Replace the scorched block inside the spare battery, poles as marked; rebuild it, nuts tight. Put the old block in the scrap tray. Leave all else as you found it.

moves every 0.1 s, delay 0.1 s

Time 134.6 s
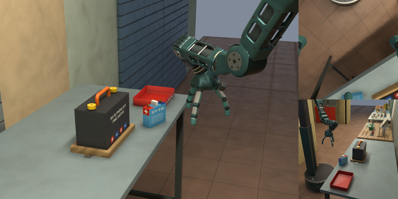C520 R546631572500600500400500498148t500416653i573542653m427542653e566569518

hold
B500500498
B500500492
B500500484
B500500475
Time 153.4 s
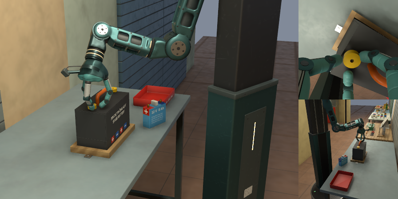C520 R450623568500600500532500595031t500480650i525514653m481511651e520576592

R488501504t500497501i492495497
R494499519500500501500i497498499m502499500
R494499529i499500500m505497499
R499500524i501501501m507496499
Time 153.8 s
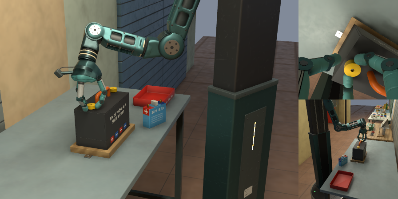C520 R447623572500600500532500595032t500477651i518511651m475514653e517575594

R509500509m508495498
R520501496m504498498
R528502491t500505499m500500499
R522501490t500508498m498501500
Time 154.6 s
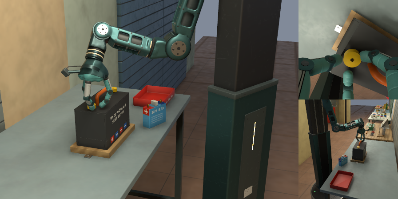C520 R450623568500600500532500595032t500479651i526515653m481511651e520576592

R488501503i491495496
R494499519i495497498
R495498528i500500501
R499499524i502501501m506496499
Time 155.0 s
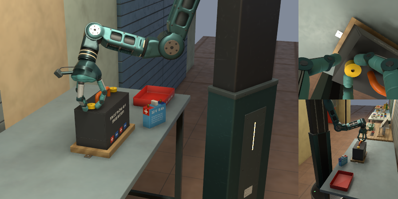C520 R448623572500600500532500595031t500478651i518510650m475514653e517575594

R509501510m508496498
R519502497
R527502491m501500499
R522501489t500507498m499501500
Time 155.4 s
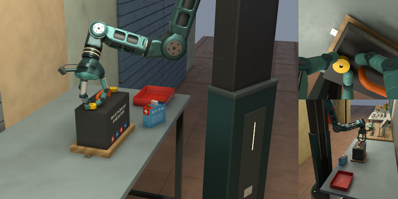C520 R452623573500600500532500595031t500472652i519511651m482510651e523577594

R505499488t500508498
R488499485t500504499
R479500481t500499500i493496498
R480501487i491495497
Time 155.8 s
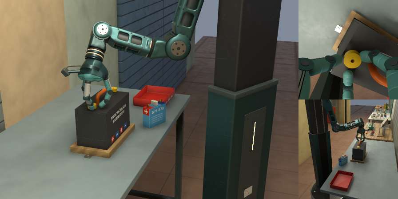C520 R450622568500600500532500595031t500479651i525514653m481511651e520576592

R488501504i491495497
R494499520i497498499
R495499529i501500500
R499499524m506496498
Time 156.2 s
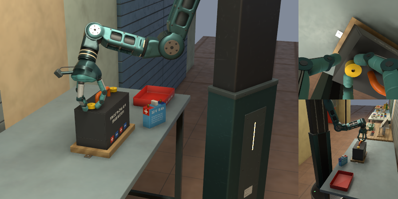C520 R448623572500600500532500595031t500477651i518510650m475514653e517575594

R508500510i502501501m508496498
R519501497
R527501491t500506498m501500500
R522501489t500507498m499501500
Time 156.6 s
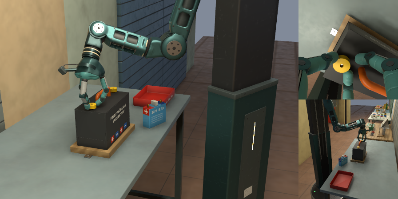C520 R452623573500600500532500595030t500473652i520511651m482510651e524577594

R504500488t500507498
R488500485
R479500481t500499500i493496497
R480501487i490494496
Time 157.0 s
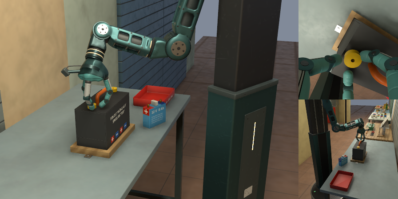C520 R452622569500600500532500595032t500479650i527515654m481511651e522577593

R488500503i490494496
R494499519i496498499
R495499529i501500501
R499499525i502501501m506497498
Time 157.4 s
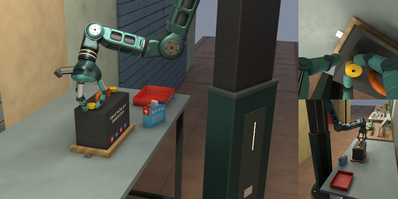C520 R448622572500600500532500595031t500477651i517510650m475514653e517575594

R508500510i502501501m508496498
R519501497
R527501491t500506499m501500500
R526501493t500507498
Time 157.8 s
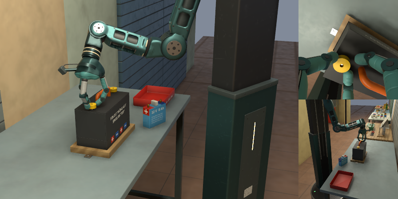C520 R452622573500600500532500595030t500473652i519511651m482510651e524577594

R516500499t500508498m498501500
R505499501t500503499
Rt500499501i500500499m498501501
Rt500496501i502501500m498501501
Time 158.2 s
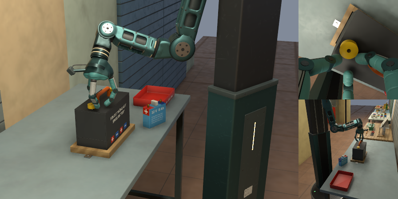C520 R456622573500600500532500595028t500479651i520511651m480511651e526578594

Rt500496501i503501501m497501501
R501500499t500496501m498501501
R502500499m498501501
hold
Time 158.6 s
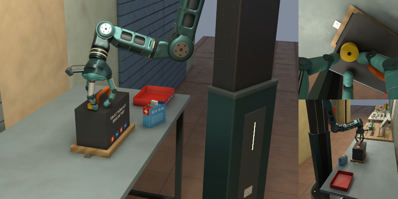C520 R456622572500600500532500595034t500474652i522513652m478513652e526578594

hold
hold
hold
R493500492
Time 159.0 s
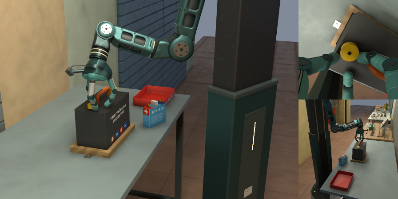C520 R456623572500600500532500595035t500474652i522513652m478513652e526578594

R485500486
R479499482
R480500482
R485501496i494496498
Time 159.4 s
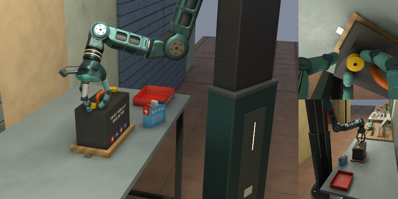C520 R449622567500600500532500595038t500474652i525515653m478513652e519576592

R491500514
R495499525i499499500
R497499528
R505500516i501500500m505497498
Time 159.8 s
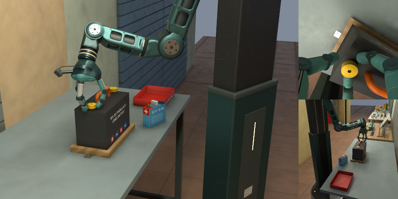C520 R447622573500600500532500595038t500474652i522513652m474515654e517575594

R515500501m505497498
R523501492m501499500
R526501489
R512500488t500504499
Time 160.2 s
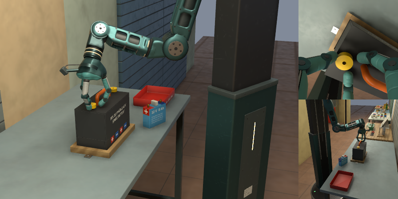C520 R454623572500600500532500595037t500472653i523513652m477513652e525577594

R493499486
R482500483t500501500
R478501482i493496499
R483501495t500499500i491495498
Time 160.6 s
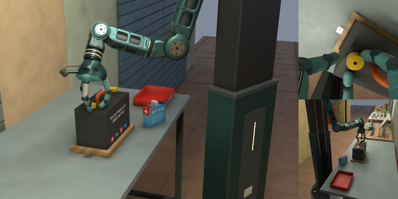C520 R449623567500600500532500595038t500474652i526515653m477513653e519576592

R491499512i495497499
R496498524i499500500
R497499528
R505500517m505497498
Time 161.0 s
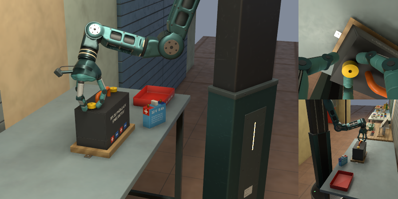C520 R447622573500600500532500595038t500473652i522513652m474515654e517575594

R515501502m505497498
R522501492t500501500m501499499
R524500489
R512499488t500505499
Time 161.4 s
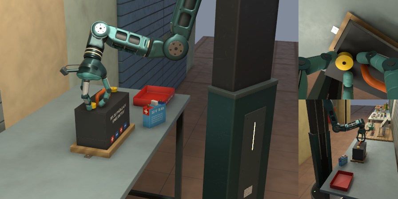C520 R454623572500600500532500595036t500472653i522513653m478513652e524577594

R494499486t500502500
R482500483
R478500482t500499500i493496498
R483501495i492495497
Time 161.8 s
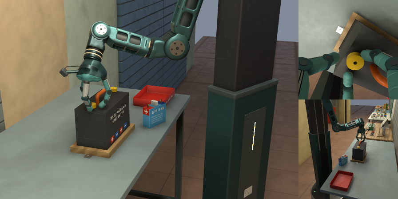C520 R449622567500600500532500595038t500474653i526515654m478513652e519576592

R491500512
R496499524i499500500
R497498528i501501501m502499500
R504499517m505497499
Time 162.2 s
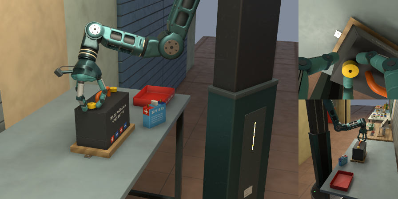C520 R447622573500600500532500595038t500473652i522513652m474515653e517575594

R514500502
R522501492m501499500
R525501489t500503499
R512500487t500504499
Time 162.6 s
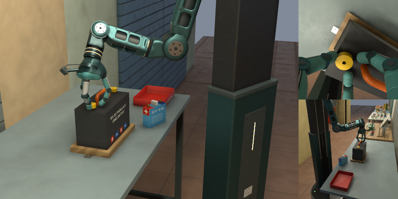C520 R454622572500600500532500595037t500472653i523513653m478513652e524577594

R494499486
R482500483
R478500483i493496497
R483501495i491495497
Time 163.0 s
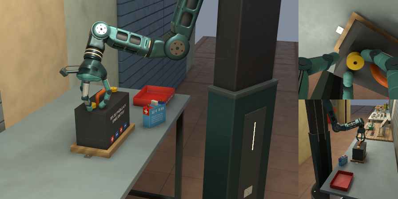C520 R449622567500600500532500595038t500474652i526515654m477513653e519576592

R491500512t500499500
R496499524i499500500
R497498528
R504499517
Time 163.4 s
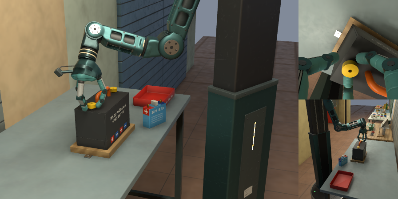C520 R447622573500600500532500595038t500473652i521512652m474515653e517575594

R514501502
R522501492t500501500i501501500
R525501489t500504500
R512500487t500505499
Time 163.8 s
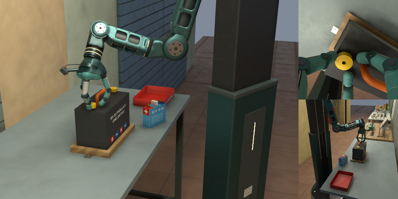C520 R454622572500600500532500595037t500472653i523513652m477513653e524577594

R494499486
R481499483t500500499
R478500482t500499500i493496499
R483501495i492495498
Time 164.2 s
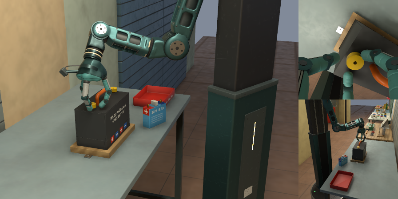C520 R449622567500600500532500595038t500474652i526515653m477513653e519576592

R491500513
R496499524i499500500
R497498526
R502500511m505497498
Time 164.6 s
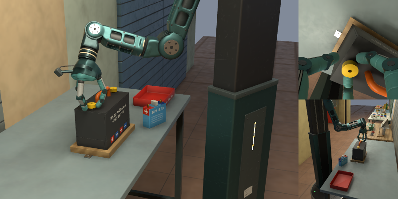C520 R447622573500600500532500595038t500474652i522513652m474515654e517575594

R509501493
R509502487
R505500492m500500501
hold
